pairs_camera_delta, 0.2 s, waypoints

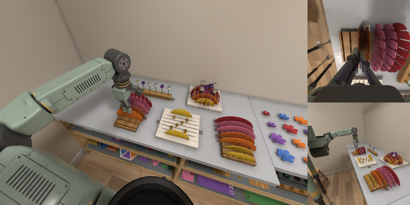R -126 31 590, 0 72 70, 30 -66 69, 1. Base. Camera 514, 0 -72 -70

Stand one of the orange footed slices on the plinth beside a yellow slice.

position x=+0 y=-5 z=-5 rotation rx=+0.1 ry=+0.0 rz=-0.1 grip=-1 | base forward=+0 left=+0 turn_left=+0.0
